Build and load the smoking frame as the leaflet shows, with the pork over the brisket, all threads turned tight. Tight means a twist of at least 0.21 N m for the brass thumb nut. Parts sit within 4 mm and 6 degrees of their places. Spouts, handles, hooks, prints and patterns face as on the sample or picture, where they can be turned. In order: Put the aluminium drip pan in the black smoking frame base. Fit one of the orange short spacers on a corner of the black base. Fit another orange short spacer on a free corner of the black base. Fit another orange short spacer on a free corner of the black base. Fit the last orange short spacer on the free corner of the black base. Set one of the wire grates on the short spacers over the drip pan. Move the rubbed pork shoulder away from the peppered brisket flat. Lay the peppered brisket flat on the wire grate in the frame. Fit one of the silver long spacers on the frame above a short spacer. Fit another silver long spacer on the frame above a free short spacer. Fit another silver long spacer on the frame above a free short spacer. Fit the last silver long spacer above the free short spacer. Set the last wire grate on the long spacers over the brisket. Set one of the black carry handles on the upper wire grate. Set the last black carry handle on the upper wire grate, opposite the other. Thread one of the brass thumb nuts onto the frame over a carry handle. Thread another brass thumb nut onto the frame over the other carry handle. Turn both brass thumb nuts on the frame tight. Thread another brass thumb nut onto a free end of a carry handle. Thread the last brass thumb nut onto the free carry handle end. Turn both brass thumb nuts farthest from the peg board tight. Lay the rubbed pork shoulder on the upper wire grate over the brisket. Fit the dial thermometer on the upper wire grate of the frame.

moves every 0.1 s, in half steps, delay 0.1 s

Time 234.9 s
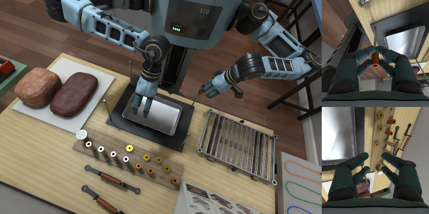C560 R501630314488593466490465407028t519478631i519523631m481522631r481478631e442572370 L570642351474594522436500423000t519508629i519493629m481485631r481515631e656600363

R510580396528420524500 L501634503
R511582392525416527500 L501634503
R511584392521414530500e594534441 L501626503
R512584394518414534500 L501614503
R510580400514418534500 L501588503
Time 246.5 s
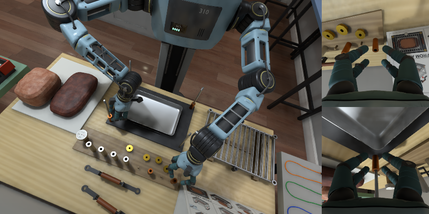C560 R473668332468594487534498406028t519477631i519522631m481523631r481477631e433584378 L540664267483594471587500450029t519523631i519477631m481477631r481523631e601605339

R515382507 L501568503
R507370504 L501546503
R503366503 L501528503t500494500i500506500m500506500r500494500
R501366503e491450522 L501514503t500496499i500503499m500503499r500497499
R501372503e496452518 Lt500495499i500508498m500508498r500492498
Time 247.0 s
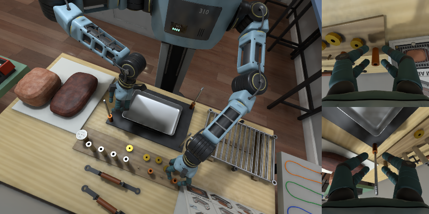C560 R474645333468594486534498406028t519477631i519522631m481523631r481477631e430576382 L540674267483594471587500450022t519519631i519480631m481480631r481520631e598609341

R502394501e501460511 L503502503t500495500i500505500m500505500r500495500
R502422501e502470507 Lt500496501
R500452500 Lt500496501i500503501m500498501r500502501
Lt500496500i500504500
Lt500498499i500502499m500503499r500497499
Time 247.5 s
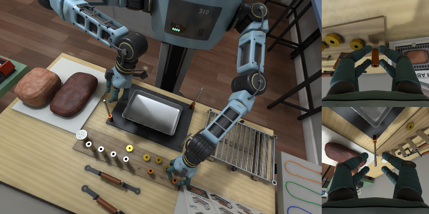C560 R474630333468594487534498406028t519477631i519522631m481523631r481477631e430570384 L540674267483594470587500450010t519513631i519487631m481482631r481518631e599609341

Lt500495498i500506497m500510497r500490497
Li500507497m500511497r500489497
R503498503
hold
Li500501500r500491497
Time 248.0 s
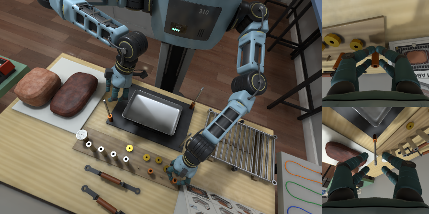C560 R474630333468594487534498406028t519477631i519522631m481523631r481477631e430570384 L540674267483594471587500450000t519508630i519493628m481485631r481515631e599609341

L503498503
R504498501
L503496503
L503496503
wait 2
L503484503
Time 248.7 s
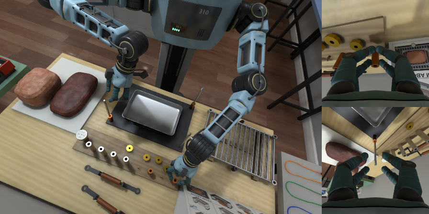C560 R475630333468594487534498406028t519477631i519522631m481523631r481477631e430570384 L540674267483594471587500450000t519508630i519493628m481485631r481515631e599609341

L503464503
L504432506
L508402507
L511378512
L516364514
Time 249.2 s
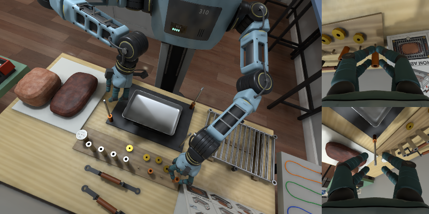C560 R475630333468594487534498406028t519477631i519522631m481523631r481477631e430570384 L541662267483594470587500450000t519508630i519493628m481485631r481515631e604605339

L518358516
L518356521
R501500503 L518360534
L521366551
L521384577
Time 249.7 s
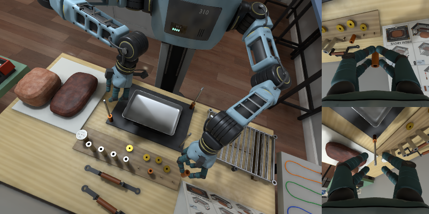C560 R475630333468594487534498406028t519477631i519522631m481523631r481477631e430570384 L544636272483594470587500450000t519508630i519493628m481485631r481515631e612595337

L524404599
L525430620
L524450630
L523466632
R501498503 L521476621
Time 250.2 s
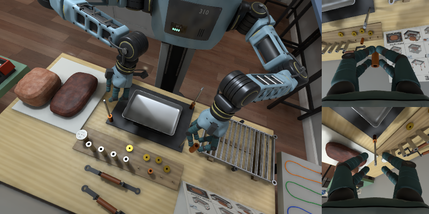C560 R475630333468594487534498406028t519477631i519522631m481523631r481477631e430570384 L548622293483594469587500450000t519508630i519493628m481485631r481515631e624593340

L516494592
L509510560
L506514534
hold
L502504507
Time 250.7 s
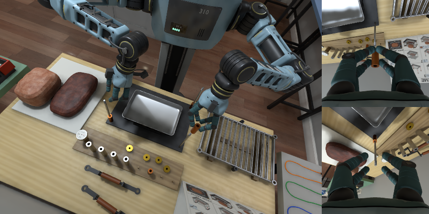C560 R475630333468594487534498406028t519477631i519522631m481523631r481477631e430570384 L550622305483594470587500450000t519508630i519493628m481485631r481515631e629594342

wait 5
L499500502
hold
hold
L500510500
L500518500
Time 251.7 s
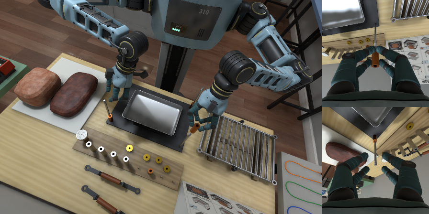C560 R475630333468594487534498406028t519477631i519522631m481523631r481477631e430570384 L550622305483594471587500450000t519508630i519493628m481485631r481515631e629594342

L500526500
L500526500
L500524500
L500520500
L501514503
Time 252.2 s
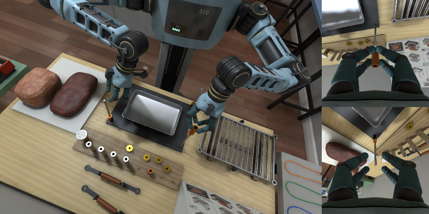C560 R475630333468594487534498406028t519477631i519522631m481523631r481477631e430570384 L550627304483594471587500450000t519508630i519493628m481485631r481515631e629596342

hold
hold
hold
hold
L501514503
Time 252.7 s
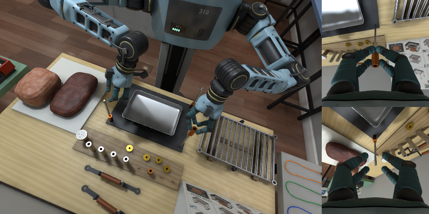C560 R475630333468594487534498406028t519477631i519522631m481523631r481477631e430570384 L550629304483594471587500450000t519508630i519493628m481485631r481515631e630597342

L501534503
L501568503
L501596503
L501618503
L501630503
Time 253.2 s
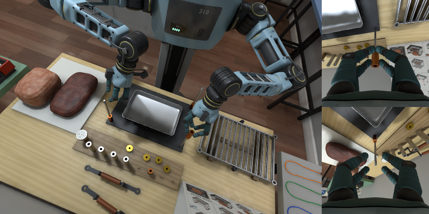C560 R475630333468594487534498406028t519477631i519522631m481523631r481477631e430570384 L550641304483594471587500450000t519508630i519493628m481485631r481515631e631602344

L501634503e503546518
L501634503
L501626504
L503614505
L501588504
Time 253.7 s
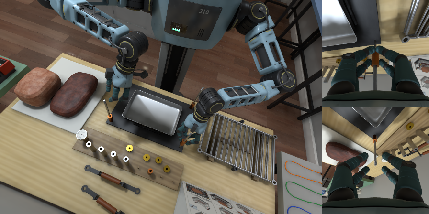C560 R475630333468594487534498406028t519477631i519522631m481523631r481477631e430570384 L550666304483594471587500450000t519508630i519493628m481485631r481515631e630611347

L501560503
Lt500503500i500497501m500505498r500495498
Lt500509501i500490502m500498499r500502499
Lt500513502i500485503m500494500r500507500
Lt500511501i500487502m500493500r500507500
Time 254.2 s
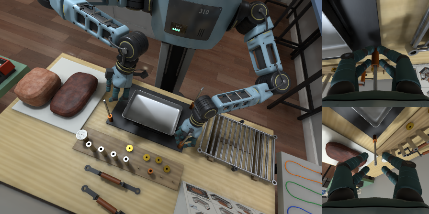C560 R475630333468594487534498406028t519477631i519522631m481523631r481477631e430570384 L550674304483594471587500450015t519516631i519485630m481482631r481518631e630614349

hold
Lm500497500
Lm500499500
hold
R502500501 L503496505
R509504491500496500500 L508490513
R521512475499492502500 L517478525
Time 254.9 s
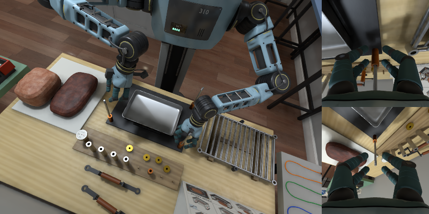C560 R475630333468594487534498406028t519477631i519522631m481523631r481477631e430570384 L550674304483594470587500450029t519523631i519477631m481477631r481523631e630614349

R540526448499486504500 L534452530
R559538423497480508500 L553426530
R574548405496474507500 L568402523
R582552394495472509500 L579390516e571442522
R585554391495470509500 L583382511e570436525
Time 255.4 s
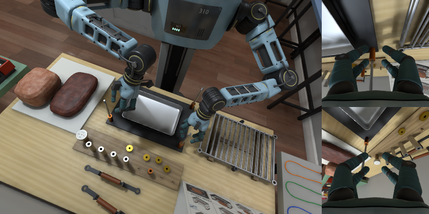C560 R483636321466593483544499410028t519477631i519522631m481523631r481477631e441572371 L558663309483594470587500450029t519523631i519477631m481477631r481523631e641608352

R585556389493468508500 L583378509
R585556389493468508500 L583376509
R584556389491468508500 L583376509
R583556391491468508500e613542447 L582378508
R583556391492468506500e618542455 L578384507
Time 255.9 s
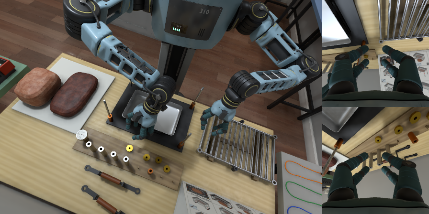C560 R499647299465590474561500420028t519477631i519522631m481523631r481477631e462578357 L574640310483594470587500450029t519523631i519477631m481477631r481523631e653596359

R583554391492468506500 L565402507
R577550395492470506500 L549426506
R565542414492474506500 L528454505
R547532436492480504500
R527518463
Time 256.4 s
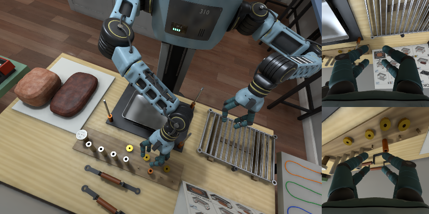C560 R515657278467587464575501434028t519477631i519522631m481523631r481477631e483587352 L584624311483594470587500450029t519523631i519477631m481477631r481523631e658591364

R513508481
hold
hold
hold
hold
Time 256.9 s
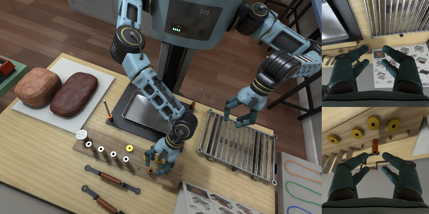C560 R517659275468587462577500436028t519477631i519522631m481523631r481477631e486589352 L585624311483594471587500450029t519523631i519477631m481477631r481523631e658591364

R499500504
hold
hold
L497498503
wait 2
R497510501
R496526501
R496554501
R494576500
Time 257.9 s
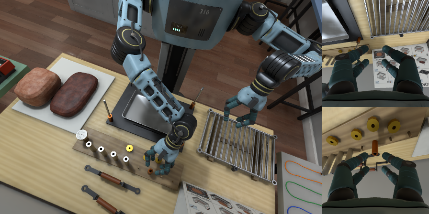C560 R517662275468587462577500436028t519477631i519522631m481523631r481477631e487591352 L584624311483594471587500450029t519523631i519477631m481477631r481523631e658591364

R494580500
R495568503
R497546503
R499526504t500506500i500494500m500494500r500505500
R499514504t500512500i500488500m500488500r500511500
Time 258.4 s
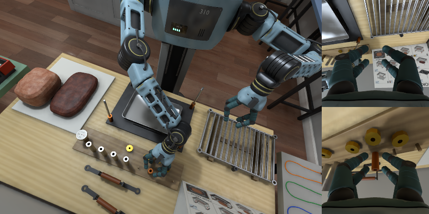C560 R516674275468587462577500436026t519479631i519521631m481522631r481478631e491599354 L584624311483594471587500450029t519523631i519477631m481477631r481523631e658591364

Rr500511500
Rt500503499i500495499m500495499r500505499
Rt500503498i500494497m500493497r500507497
hold
hold
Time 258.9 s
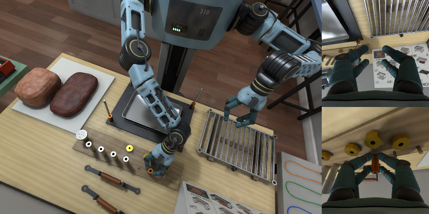C560 R516675275468587462577500436004t519489630i519509629m481515631r481484631e492599354 L584624311483594471587500450029t519523631i519477631m481477631r481523631e658591364

R499500504
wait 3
R499484504 L504504501501514498500t500512500i500488500m500488500r500512500
R497468509500502500500 L511508497503532497500t500524500i500476500m500476500r500524500
R490448530500514500500e467458491 L523516493506558496500t500533500i500466500m500466500r500533500
R483436558500528500500e453444490 L530522491506580494500t500527500i500471500m500472500r500528500
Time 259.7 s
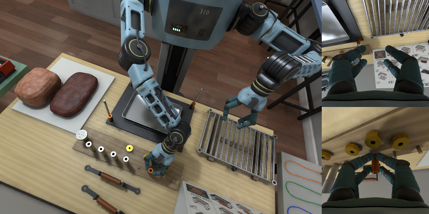C560 R516673275468587462576500436001t519490629i519508628m481515631r481484631e489597353 L585624311481594473582500443061t519540631i519462632m481462632r481538632e659591365

R475432589500546500500 L537526489507594492500i500482499m500482499r500518499
R469434612500558500500 L540528488505600491500
R465436623500566500500 L538528487504602489500
R463436629502568501500 L538530487504602489500
R463438631501570503500e447462508 L538530487502604488500e490508486
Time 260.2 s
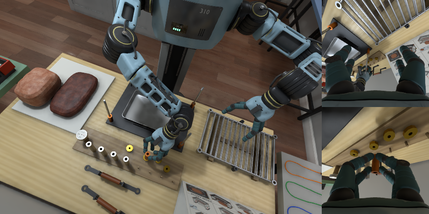C560 R512661293458587473553499415001t519490629i519508628m481515631r481484631e477586353 L592630309475597491534500406106t519561631i519440631m481439631r481561631e660592366

R463436631501570503500e448466510 L538530487500604487500
R461438630501572503500e447468514 L538528487497604489500
R461438630501572503500e444470517 L538528487496604488500
R461438630503572503500e449456519 L537530489496602488500
R461438630503570503500e456432523 L537528489493602489500
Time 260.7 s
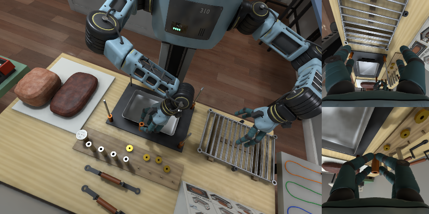C560 R504650317451587493511499401001t519490629i519508628m481515631r481484631e465579356 L600636306482598506467500406106t519561631i519439631m481439631r481561631e657593362

R463436631504570501500e456420530 L539530490491602489500
R460438632504572501500e452422537 L539528490491604491500
R462436633504572501500e444436542 L539528490490604492500
R460438632504572501500 L537528489490604492500
R460438632504572501500 L537530489487604494500
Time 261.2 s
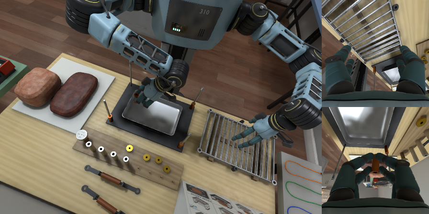C560 R498638342453587516466499406001t519490629i519508628m481515631r481484631e455566363 L608642304494599509415500448106t519561631i519439631m481439631r481561631e656594361

R460440632504572501500 L537530489487604496500
R460438632504572501500 L539530492486604497500
R463440631504570501500 L539528492487600500500
R466444621504564501500 L534524492489588501500
R468454608504558501500 L527520494491572501500
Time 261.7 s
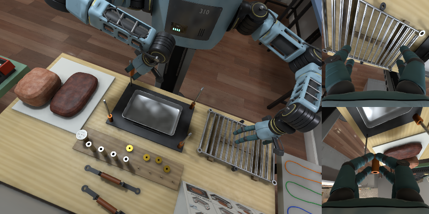C560 R490626367465587536428500430001t519490629i519508628m481515631r481484631e439562377 L616648301500600503401499513106t519561631i519439631m481439631r481561631e658594364

R478474579504542501500 L518512497494546500500
R485496552504528501500
R493506527
R497508514502508501500
hold
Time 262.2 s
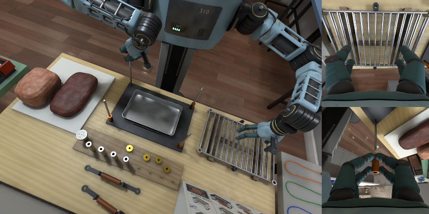C560 R487623380474586544414500449001t519490629i519508628m481515631r481484631e432563385 L619650300500600500407500538106t519561631i519439631m481439631r481561631e659594366

R499500504
Re501490503
L499498502
hold
hold
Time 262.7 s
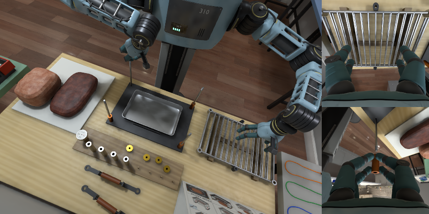C560 R487623380475586545414500450001t519490629i519508628m481515631r481484631e432562385 L619650300500600500407500538106t519561631i519439631m481439631r481561631e659594366

hold
hold
hold
R497500501
R496500501
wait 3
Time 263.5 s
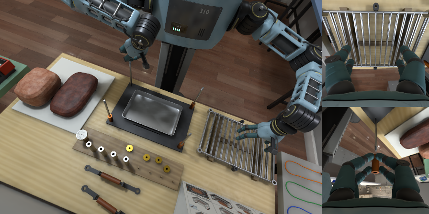C560 R487624380475586545414500450001t519490629i519508628m481515631r481484631e432563386 L619650300500600500407500537106t519561631i519439631m481439631r481561631e659594366

R499500504
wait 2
R499506502495500496500
R500512500492500491500
R500520500492500491500
R497524501494500492500
R497524501
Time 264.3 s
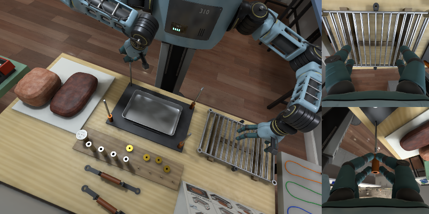C560 R486626379478588542414502450001t519490629i519508628m481515631r481484631e430564387 L619650300500600500407500537106t519561631i519439631m481439631r481561631e659594366

R499520502
R499514502
hold
hold
hold
